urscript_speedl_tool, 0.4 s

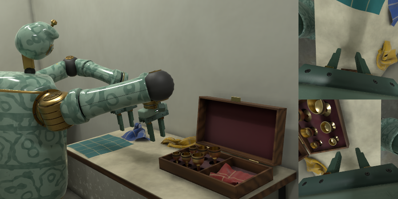R -4 439 1354, 9 99 5, -79 10 -61, 41. L -134 439 1528, 7 100 6, 79 -9 61, 41. Base. Camera 586, -2 21 98, 100 8 0

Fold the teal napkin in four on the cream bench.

speedl(in_tool([0.000, 0.000, 0.000, 0.00, 0.00, 0.00]), a=5) # right
rq_move(160) # right
speedl(in_tool([0.000, 0.000, 0.000, 0.00, 0.00, 0.00]), a=5) # left
rq_move(160) # left
set_base([0.010, 0.260, -0.003])
